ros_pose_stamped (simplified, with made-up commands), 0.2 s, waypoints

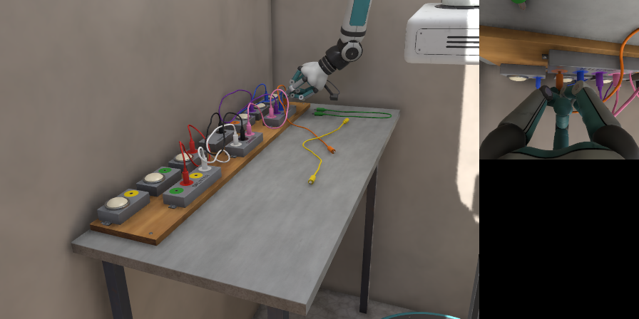R 580 -348 77, 77 13 -63, 40 67 62, 20, tips 0 20 115, -5 6 130, 4 11 144, 15 -15 88, -10 0 144. Base. Camera 78 1074 473, 41 -83 -38, -91 -42 -5
pose: {position: {x: 0.5801, y: -0.3483, z: 0.0770}, orientation: {x: 0.337, y: 0.837, z: 0.226, w: 0.367}}
gripper: {position: 0.0196}
thumb: {thumb_x: 0.0000, thumb_y: 0.0203, thumb_z: 0.1146}
index: {index_x: -0.0046, index_y: 0.0058, index_z: 0.1296}
middle: {middle_x: 0.0038, middle_y: 0.0109, middle_z: 0.1438}
ring: {ring_x: 0.0151, ring_y: -0.0152, ring_z: 0.0884}
little: {little_x: -0.0100, little_y: -0.0003, little_z: 0.1438}
base: {forward: 0.0000, left: 0.0000, turn_left: 0.000}

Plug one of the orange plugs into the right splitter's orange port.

pose: {position: {x: 0.5813, y: -0.3484, z: 0.0663}, orientation: {x: 0.342, y: 0.850, z: 0.212, w: 0.341}}
gripper: {position: 0.0186}
thumb: {thumb_x: 0.0000, thumb_y: 0.0257, thumb_z: 0.1068}
index: {index_x: -0.0159, index_y: 0.0051, index_z: 0.1175}
middle: {middle_x: -0.0002, middle_y: 0.0048, middle_z: 0.1399}
ring: {ring_x: 0.0123, ring_y: -0.0166, ring_z: 0.0930}
little: {little_x: -0.0019, little_y: 0.0036, little_z: 0.1378}
